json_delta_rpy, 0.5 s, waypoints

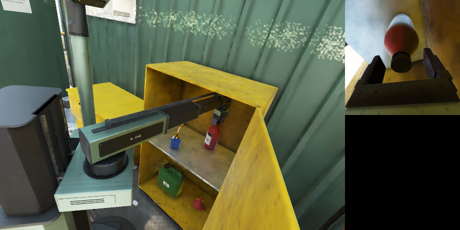R 748 444 244, 1 0 -100, 87 49 0, 80. Base. Camera 148 -483 809, 23 85 -48, 97 -18 14

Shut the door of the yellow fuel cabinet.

{"arm": {"position": {"x": 6.5, "y": -101.5, "z": 14.9}, "rotation": {"roll": 10.2, "pitch": -20.1, "yaw": 10.6}}}
